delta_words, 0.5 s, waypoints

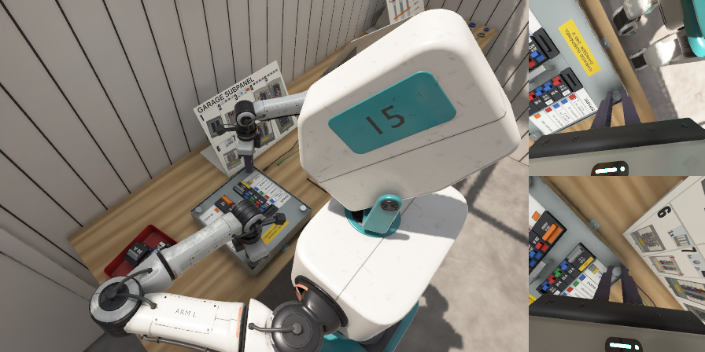R -67 859 692, 0 100 0, 9 0 100, 20. L -50 860 339, 0 100 -1, 45 0 -89, 21. Base. Camera 946, -1 80 60, 100 1 0

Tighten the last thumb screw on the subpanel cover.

R down 1 cw 52 close 4 L right 0 cw 52 close 5
